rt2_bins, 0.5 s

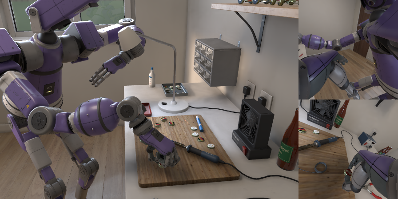R 689 8 812, 1 0 -100, 97 26 1, 13, tips 18 27 107, 18 65 108, 6 44 67, -10 41 59. L 207 162 976, -59 -32 -74, -37 92 -11, 96, tips 15 12 123, 21 -106 124, 4 -106 125, -13 -107 122. Camera 1049 -498 1316, -58 71 -40, 78 63 -1

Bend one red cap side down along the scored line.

0 116 133 142 93 87 176 255 128 128 128 128 128 128 128 128 128 128 128 128 128 128 128 128 128 128 0 128 128 128 128 128 128 128 128 128 128 128 128
